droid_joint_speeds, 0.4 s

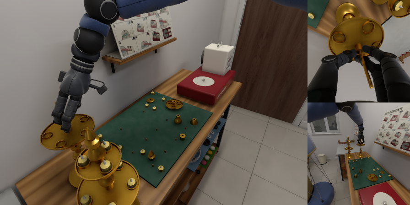R joints 106 31 -108 96 -47 12 36, 881 17 1039, 20 48 -86, -60 75 27, 1, tips 0 -16 177, 15 18 178, -15 -3 173. Torso joints 686. Base. Camera 421 186 1373, 47 -67 -57, -84 -55 -5

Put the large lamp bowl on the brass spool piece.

[-0.13, 0.00, -0.07, 0.00, 0.13, -0.12, -0.04, 1.00, 0.000, 0.000, 0.000, 0.000, 0.000, 0.000, 0.000, 0.000, 0.000, -0.004, 0.000, 0.000, 0.000]
